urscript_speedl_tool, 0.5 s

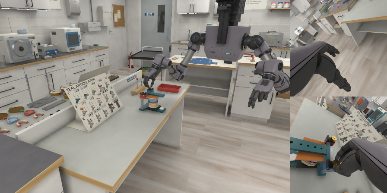R 35 485 1442, -1 100 -2, -84 -2 -55, 16, tips 15 31 124, 22 62 125, 5 62 125, -11 41 61, -27 38 55. L 620 436 999, 0 100 0, 76 0 65, 96, tips 15 10 124, 26 -103 125, 5 -104 125, -11 -40 66, -27 -37 59. Base. Camera 650, 0 37 93, 100 0 0

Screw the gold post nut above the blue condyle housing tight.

speedl(in_tool([-0.003, 0.001, -0.001, 0.00, -0.03, 1.93]), a=5) # right
rq_move(255) # right
set_thumb([0.001, 0.002, -0.002]) # right
set_index([0.000, -0.004, -0.001]) # right
set_middle([0.000, 0.000, 0.000]) # right
set_ring([0.000, 0.000, -0.002]) # right
set_little([0.000, 0.000, 0.000]) # right
speedl(in_tool([0.000, 0.000, 0.000, 0.00, 0.00, 0.00]), a=5) # left
rq_move(0) # left
set_thumb([0.000, 0.000, 0.000]) # left
set_index([0.000, 0.000, 0.000]) # left
set_middle([0.000, 0.000, 0.000]) # left
set_ring([0.000, 0.000, 0.000]) # left
set_little([0.000, 0.000, 0.000]) # left
set_base([0.000, 0.000, 0.000])
